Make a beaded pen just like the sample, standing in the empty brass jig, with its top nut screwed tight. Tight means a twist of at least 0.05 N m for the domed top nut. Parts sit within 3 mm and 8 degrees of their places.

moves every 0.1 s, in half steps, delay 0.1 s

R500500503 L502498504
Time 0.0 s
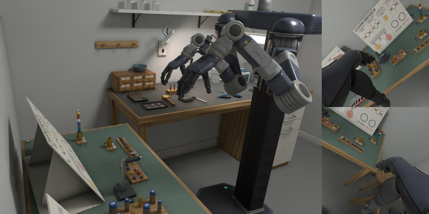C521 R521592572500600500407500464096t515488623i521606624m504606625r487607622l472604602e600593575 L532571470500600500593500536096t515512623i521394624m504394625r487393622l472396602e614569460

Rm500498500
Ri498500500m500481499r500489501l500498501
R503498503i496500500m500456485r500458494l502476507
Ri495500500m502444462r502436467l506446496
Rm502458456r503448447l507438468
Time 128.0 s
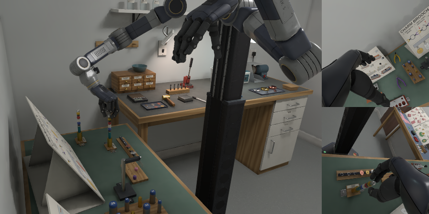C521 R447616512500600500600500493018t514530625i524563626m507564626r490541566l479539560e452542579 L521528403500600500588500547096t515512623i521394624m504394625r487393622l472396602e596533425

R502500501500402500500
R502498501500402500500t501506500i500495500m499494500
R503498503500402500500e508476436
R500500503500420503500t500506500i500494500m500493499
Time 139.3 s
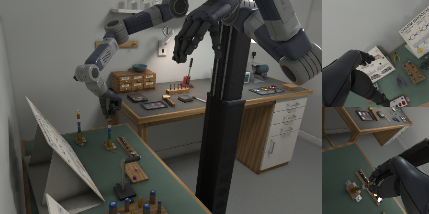C521 R448616512500600500560500580004t515536626i525556626m506555627r491540566l479539560e451532554 L522528403500600500588500547096t515512623i521394624m504394625r487393622l472396602e596533425

Rt501512496r500500497l500500497
Rt501510497i499497498m500496498l501500497
Ri499496499r500500497l501500497
Rt500507498r499500497
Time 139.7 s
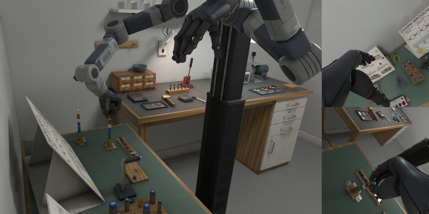C521 R448616512500600500560500580003t516538624i524557625m506556625r491540563l479539557e451532554 L522528403500600500589500547096t515512623i521394624m504394625r487393622l472396602e596533425

Rl500500498
R500500503500510500500t500508498r500500497l500500498
R500500503500548500500
R500498506500586500500r500501497l500501498e492516546
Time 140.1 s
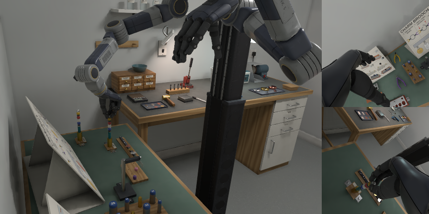C521 R448616512500600500563500578003t515538624i524556626m506555625r490540560l479539555e451533554 L522528403500600500588500547096t515512623i521394624m504394625r487393622l472396602e596533425

R499498507499600502500
R500498506497602500500e494522584
R502500504498604499500r500501499l500501499
R502500504500604500500e511530601
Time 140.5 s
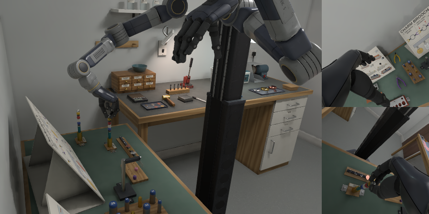C521 R447616512500600500598500517003t515538625i524556626m506556625r490541558l479540553e449537569 L521528403500600500588500547096t515512623i521394624m504394625r487393622l472396602e596533425

R503498505500602500500
R503500505500602500500r499501499l500501499e535534607
R502500504499604502500
R502500504499602502500e552528590
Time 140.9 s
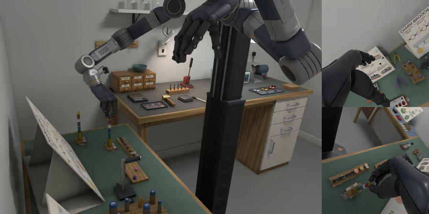C521 R447616513500600501581501442003t515538625i524556626m506556625r490542557l478541552e454544592 L522528404500600500588500547096t515512623i521394624m504394625r487393622l472396602e596534425

R505500504500596500500
R505500504500590500500
R503500503500588500500
R504500501500584500500
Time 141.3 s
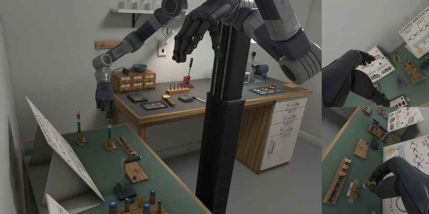C521 R448616513500600501520501402003t515538625i524556626m506556625r490542556l478542551e466550609 L522528404500600500588500547096t515512623i521394624m504394625r487393622l472396602e596533425

R504500501500582500500
R504502501500584500500e609580480
R502502501500588500500
R503500503502594501500
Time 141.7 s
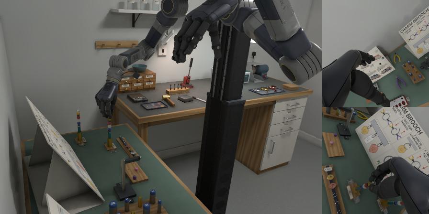C521 R448616513500600500457500410003t515538625i524556626m506556625r490542556l478542551e484562610 L521528404500600500588500547096t515512623i521394624m504394625r487393622l472396602e596533425

R503500503502598501500
R502500501503592500500
R502502501503584500500
R505504504503570500500t501505498i499497499m500497499
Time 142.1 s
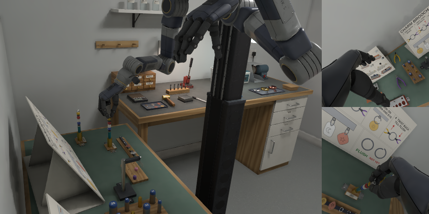C521 R448615512500600499408499460003t515538625i524556626m506556625r490542556l478542551e510576592 L522528404500600500588500547096t515512623i521394624m504394625r487393622l472396602e596533425

R506504505504540498500t500501500i500499500m500499500
R506504505504504498500t500499500i500501500m500501500
R503504505503458500500t500498500i500503500m500503500e442502571
R502502507500426500500t500497500i500504500m500504500e405494616
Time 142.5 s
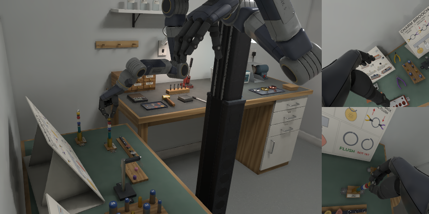C521 R448615512500600500400500490005t515536625i524557626m506556626r490542556l478542551e522577577 L522528403500600500588500547096t515512623i521394624m504394625r487393622l472396602e596533425

R502502510501410498500t500495500i500506500m500506500r500500501l500500501e417480606
R503504508501400498500t500495500r500500502l501498503e417468590
R503502503498400499500i500502500r500498506l500499503e397454580
R502498501498404499500r500500504l501498505
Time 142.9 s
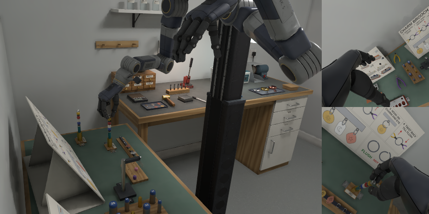C521 R448616513500600501427500432015t515532625i524563626m506562626r490542557l478541552e503573600 L521528404500600500589500546096t515512623i521394624m504394625r487393622l472396602e596533425

R502498501498408499500r500499503
R500498503500410497500r500500502l501499504e381424522
R496498505500410497500r500500502
R497498503498406499500r500500502
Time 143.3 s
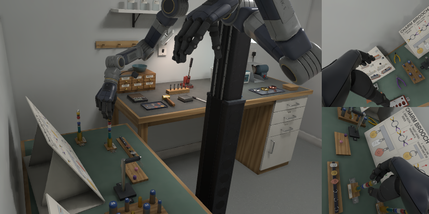C521 R448616513500600501489501401017t515530625i524563626m506563626r490541562l479539557e476558611 L522528403500600500588500547096t515512623i521394624m504394625r487393622l472396602e596533425

R500498500498402499500r500500502l500500501
R501496498498398499500r500500502
R501496498498396499500
R501498498498396499500r500499501
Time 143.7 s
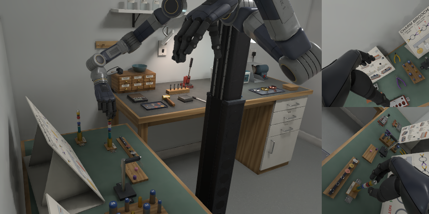C521 R448616513499600501560501420017t515530625i524563626m506563626r490541565l478539559e460548600 L522528404500600500588500547096t515512623i521394624m504394625r487393622l472396602e596533425

R500498500498396499500e455460393
R500498500500398500500
R500498500500398500500
R503500500500396500500e492462393
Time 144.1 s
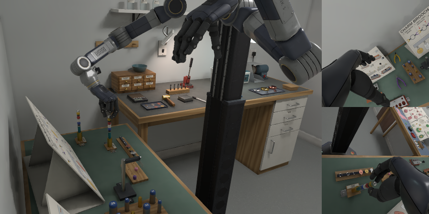C521 R447616512500600500599500487017t515530625i524563626m506563626r490540566l478539559e451541577 L521528403500600500588500547096t515512623i521394624m504394625r487393622l472396602e596533425

R503500503500396500500t500506500i500494500m500494500
R500498503500398500500e507472421
R502500501500408500500t500506500i499493500m500494500
R500498503502446501500t500506499i499493499m500494499
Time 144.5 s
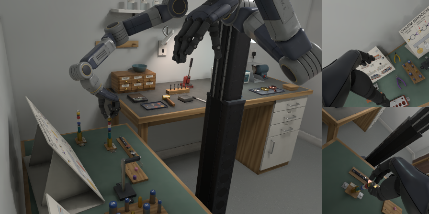C521 R448616512501600500579500562010t515534625i524559626m506559626r490540566l478539559e450534558 L522528403500600500588500547096t515512623i521394624m504394625r487393622l472396602e596534425

Rt500502499i500493499m500499499
R500500506500498500500t500505498i500498499m500498498
Rt501510497i499498499m500496498r500500497l501501498
hold
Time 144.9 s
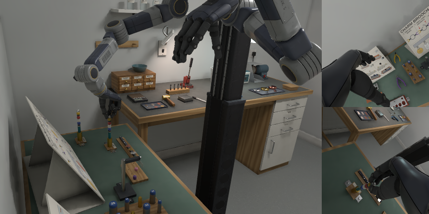C521 R448616512500600500561500579004t515536625i524553626m506557625r490540566l478539559e451533554 L522528403500600500588500547096t515512623i521394624m504394625r487393622l472396602e596533425

Rt501507498i499498499r500500497l501501497
Rt500506498i499497498r500500497
Rl500500498
Rt500507498r500500497l500500498
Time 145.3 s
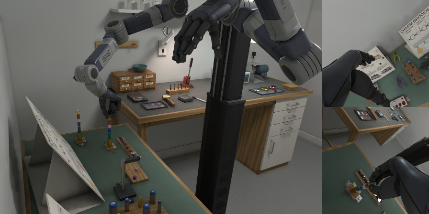C521 R448616512500600500561499579003t516537624i524555625m506557626r490540562l479540556e451533554 L522528403500600500588500547096t515512623i521394624m504394625r487393622l472396602e596533425

R500498503499506502500i499497499l500500498
R500498503499540502500r500501497l500501498
R502500504500580500500l500501498e495514540
R500500506498600499500
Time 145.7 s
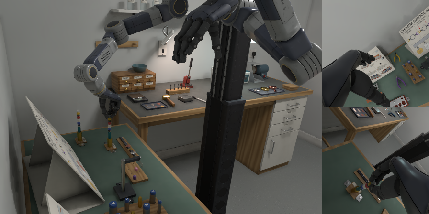C521 R448616512500600500571500570003t515537624i524555625m506556626r490540559l478540554e451533556 L522528403500600500588500547096t515512623i521394624m504394625r487393622l472396602e596533425

R500500506498602499500e493522581
R500500506500602500500r500501499l500500499
R502498504500602500500
R502498504499602502500e521530608
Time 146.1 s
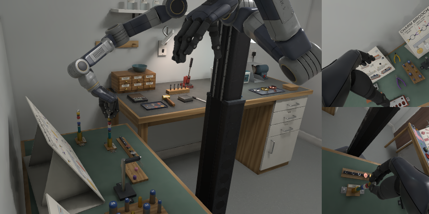C521 R447616512500600500600500500003t515537624i524555625m506556626r490541558l478541552e449538573 L521528404500600500589500547096t515512623i521394624m504394625r487393622l472396602e596534425

R502498504499604502500m500495498r500501499
R503500505500604500500e543530600
R502500504500602500500
R502500504500596500500e548522576
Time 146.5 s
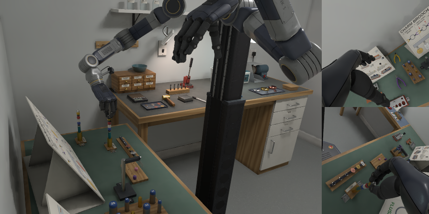C521 R448616513499600500569501428004t515537624i524555625m507556626r490542557l478541552e457546597 L522528404500600500588500547096t515512623i521394624m504394625r487393622l472396602e596533425

R503500503500590500500
R503500503500586500500
R504500501500582500500
R504500501500582500500e580560511
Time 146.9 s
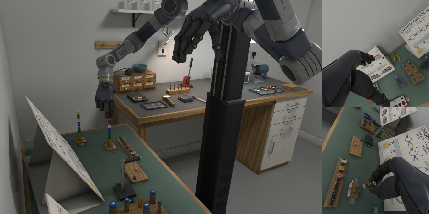C521 R448616513500600501506501400004t515537624i523555625m507556626r490542557l478541552e467550611 L522528404500600500588500547096t515512623i521394624m504394625r487393622l472396602e596533425

R503500503500584500500
R503500503500586500500
R502502501502592501500
R502500501502598501500
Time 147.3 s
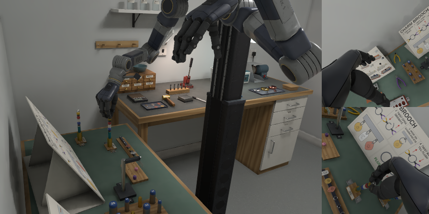C521 R448616513501600499445500416004t515537624i523555625m507556626r490542557l478541552e489566609 L522528404500600500588500547096t515512623i521394624m504394625r487393622l472396602e596533425

R502500501502594501500
R500500503503580500500
R503504505504572498500i500498500
R506504505503552500500t500504499i500499500m500498499e583500403
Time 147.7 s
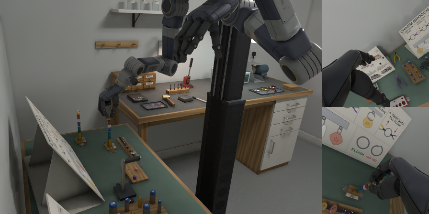C521 R448615512500600499405499470004t515537624i523555625m507556626r490542557l478541552e513577588 L522528403500600500588500547096t515512623i521394624m504394625r487393622l472396602e596533425

R506504505503524500500t500499500i500500499m500501500e533496455
R503504505503486500500t500498500i500502500m500502500e478502526
R502502507503446500500t500497500i500503500m500503500
R501502508501424498500t500496500i500504500m500504500e412490609
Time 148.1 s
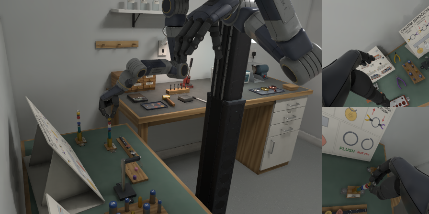C521 R448616512500600500401500488006t515535625i524556625m507558626r490542557l478541552e521577579 L522528403500600500588500547096t515512623i521394624m504394625r487393622l472396602e596533425

R502502507500410497500t500495500i500505500m500505500r500499502l500500502
R505502504500402497500t500497500i500505500e408464592
R504500501498404499500r500499506l501498505
R502498501498408499500r500499504l500499503
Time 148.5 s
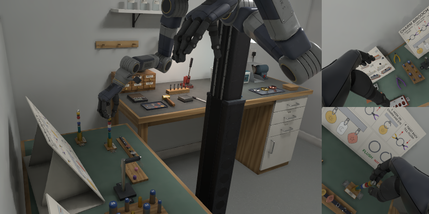C521 R448616513500600501435501424017t515531625i524562625m507563626r490541558l478541553e495569605 L521528404500600500589500547096t515512623i521394624m504394625r487393622l472396602e596533425

R499498502498412499500l500500503
R497498503498414499500r500500502l500500502
R497496503498416499500m500499499r500500502e407434494
R496496502498414499500r500500502
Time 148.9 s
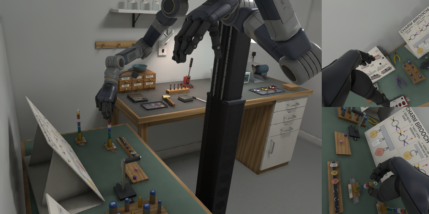C521 R448617513499600502496502400018t515531625i524563625m507563626r490541563l478540557e470553610 L521528404500600500588500547096t515512623i521394624m504394625r487393622l472396602e596533425

R500496500498410499500r500500502l501500501
R501496498497404497500r500500502l501500501
R501498498497398497500
R500498497498394499500l500499501e447466399
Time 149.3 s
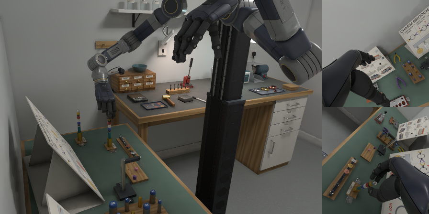C521 R448616513500600501555501416017t515531625i524563625m507562625r490540565l479540558e460548601 L522528404500600500588500547096t515512623i521394624m504394625r487393622l472396602e596533425

R498498499500394500500
R500498500499396502500e466462389
R503498500500396500500
R502498501500394500500e492466390
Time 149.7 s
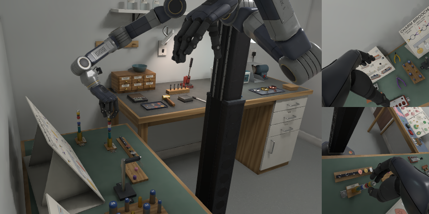C521 R447616512500600500598500482017t515531625i524563625m507562625r490540566l478539559e450540579 L521528403500600500588500547096t515512623i521394624m504394625r487393622l472396602e596533425

R502498501500394500500t500502500i500499500m500499500
R502500501500396500500t500506500i500496500m500496500e509470416
R503500503500398500500
R500498503499428502500t500506500i500495500m500496500
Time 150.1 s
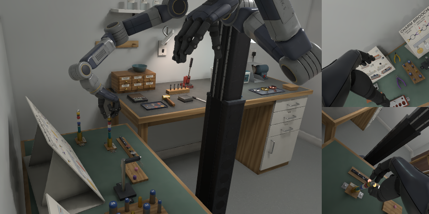C521 R448616512501600500581500559014t515532625i524562625m507561625r490540566l478539559e450533558 L522528403500600500588500547096t515512623i521394624m504394625r487393622l472396602e596533425

R500500503500470500500t500505500i500495500m500496500
Rt500505500i500495500m500496500
Rt500500499i499500499m500498500
R502500504499502502500t501506498i499498499
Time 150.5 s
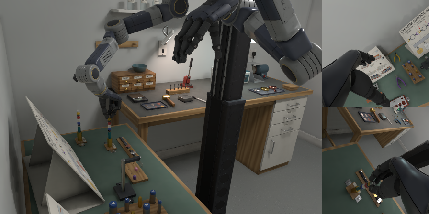C521 R448616512501600500557500582005t515537625i524557626m507557625r490540566l478539559e451532553 L522528403500600500588500547096t515512623i521394624m504394625r487393622l472396602e596533425

R502500504499532502500t501510496i499496498m499498498r500500497l501501498
R502500504500574500500e494512532
R499500504500598500500m499497498r500500497l501501497
R500500506500604500500m500497499r500500497
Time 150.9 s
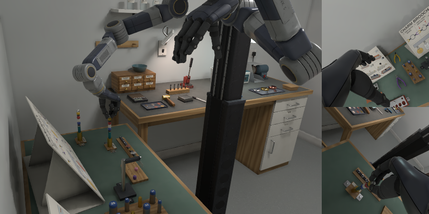C521 R448616512500600500577500563003t514539624i524557625m506557625r490540564l479539558e450533557 L522528403500600500588500547096t515512623i521394624m504394625r487393622l472396602e596533425

R502498507500602500500t502507498r500500497l500500498e495522588
R502498507500602500500r500500497l500500498
R502500504500604500500e514528604
R503500503497604500500r500500497l500501498
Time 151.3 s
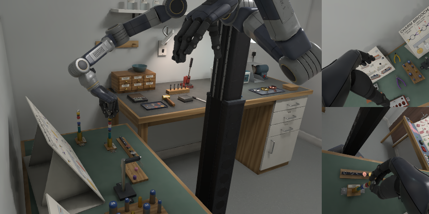C521 R447616513500600501599500489003t514539624i524557625m506556625r490540560l479540555e449539576 L521528404500600500589500547096t515512623i521394624m504394625r487393622l472396602e596533425

R503500505499602502500e535530607
R503500505500602500500
R503500503500598500500i498495498r499501499l500501498e546520582
R503500503499590502500
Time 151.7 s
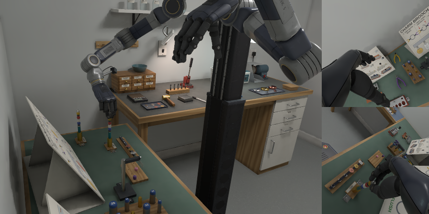C521 R448616513500600501561501421003t514539624i524557625m506556625r490540558l479541553e457545599 L522528404500600500588500547096t515512623i521394624m504394625r487393622l472396602e596534425

R503500503499584502500
R504500501500580500500i499495499r500502499
R504500501498578499500
R504500501498578499500
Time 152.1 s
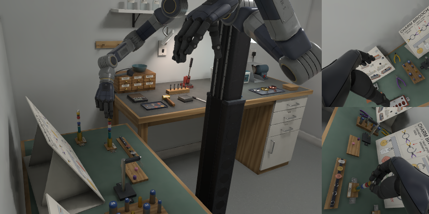C521 R448616513499600501500501400003t514539624i524558625m506556625r490542557l478542552e467549611 L522528404500600500588500547096t515512623i521394624m504394625r487393622l472396602e596533425

R504500501500580500500
R502502501502584501500
R502502501503592500500
R502500501503594500500
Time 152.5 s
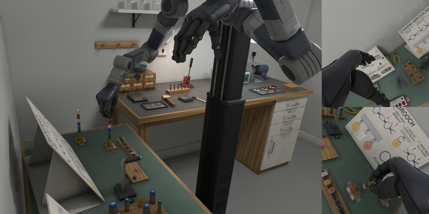C521 R448616512500600499442499418003t514539624i524557626m506556625r490543557l478542551e488565609 L522528404500600500588500547096t515512623i521394624m504394625r487393622l472396602e596533425

R500500503502578501500
R502500504503560500500e563526430
R502502504503552500500
R505504507503548500500t502506498m500498499e600512399
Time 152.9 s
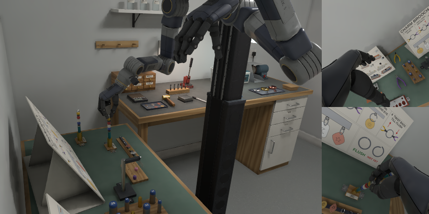C521 R448615512500600499406500465003t514539624i524557626m506556625r490543557l478542551e508575592 L522528403500600500588500547096t515512623i521394624m504394625r487393622l472396602e596533425

R506504505503532500500t501503500i500499500m500499500e580502419
Rt500499500i500501500m500501500e530498468
R503502505503480500500t500498500i500503500m500502500
R500504506501450498500t500497500i500504500m500504500e411496595
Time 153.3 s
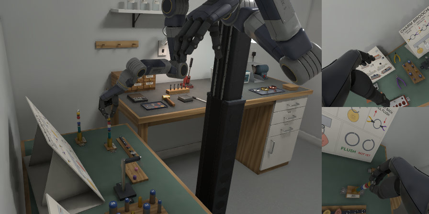C521 R448616512500600499401499488004t514538625i524558626m506556625r490543557l478542551e522577578 L522528403500600500588500547096t515512623i521394624m504394625r487393622l472396602e596533425

R499502507501434498500t500496500i500505500m500505500e410484599
R502504510501422498500t501495500m500505500r500499504l500499503
R506502505500408497500m500503500
R506500502500406497500i499500500r500499503l501497504
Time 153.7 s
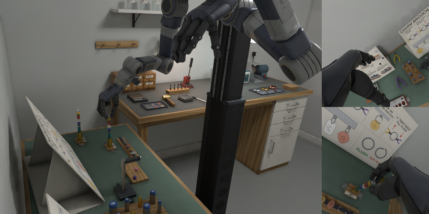C521 R448616513499600501417500444014t514534624i524563626m506561625r490542557l478541552e503573599 L521528404500600500589500546096t515512623i521394624m504394625r487393622l472396602e596533425

R502498501498412499500r500498504l501498503
R499498502498416499500r500498504l501499503
R497498503498418499500e389412513
R496498505498420499500r500500502l500500502
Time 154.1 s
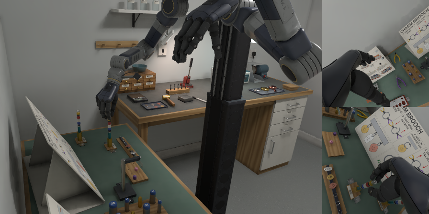C521 R449617513500600501471501404017t515531624i523563626m506563625r490540563l479539557e476557612 L522528403500600500588500547096t515512623i521394624m504394625r487393622l472396602e596533425

R497498503498418499500r500500502l500500502
R498496499498414499500
R500496497498412499500
R501496498498406499500
